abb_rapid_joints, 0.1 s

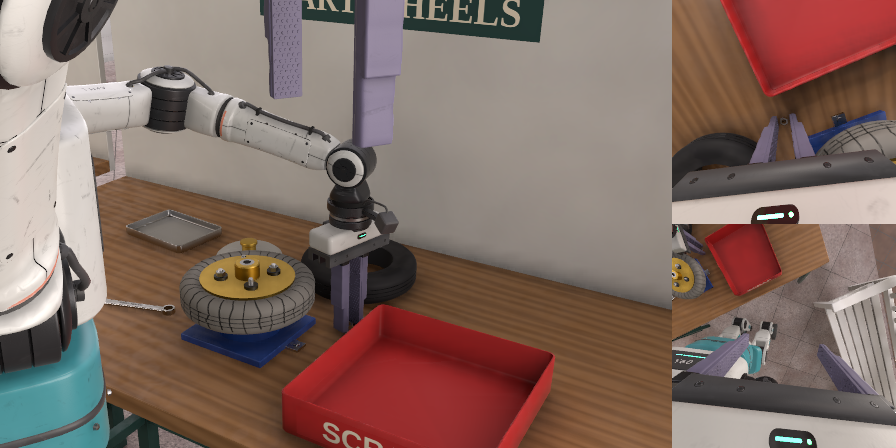R joints -1 138 46 93 148 -115 40, 280 -277 492, 0 0 -100, 0 -100 0, 128. L joints 86 30 -101 76 90 -76 -26, 544 182 14, 0 0 -100, -95 -31 0, 22. Torso joints 363. Base. Camera 53 -747 620, 41 82 -39, 90 -44 1
T_ROB_R: MoveAbsJ [-1.3,138.1,46.4,93.3,148.3,-115.0,39.7], vmax, fine, tool0;
T_ROB_R: g_MoveTo 128.0;
T_ROB_L: MoveAbsJ [85.7,29.8,-100.9,75.5,89.6,-76.5,-25.7], vmax, fine, tool0;
T_ROB_L: g_MoveTo 21.9;
Set_torso [363.4];
Set_base [0.0,0.0,0.0];

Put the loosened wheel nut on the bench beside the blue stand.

T_ROB_L: MoveAbsJ [85.7,29.9,-100.9,75.7,89.5,-76.4,-25.4], vmax, fine, tool0;
T_ROB_L: g_MoveTo 27.0;
Set_base [0.1,0.1,0.0];
